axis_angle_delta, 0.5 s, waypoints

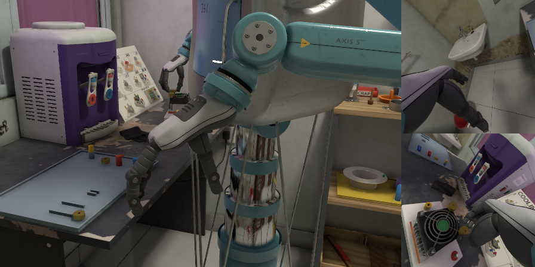R -47 -682 843, 0 0 -100, 100 1 0, 28, tips 16 25 125, 24 68 125, 6 67 125. L 350 340 921, 0 0 -100, -100 0 0, 96, tips 15 12 123, 21 -106 124, 4 -106 125. Base. Camera 533 788 1163, -41 -86 -31, -90 43 2

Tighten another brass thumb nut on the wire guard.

right position: 0.2 0.0 -0.1; rotation: 0.10 -0.07 0.99 1.4; gripper: 2.2; thumb: -0.1 0.2 -0.1; index: 0.0 -0.5 0.0; middle: 0.0 -0.5 0.0
left position: 0.0 0.0 0.0
base: 0.0 0.0 0.0
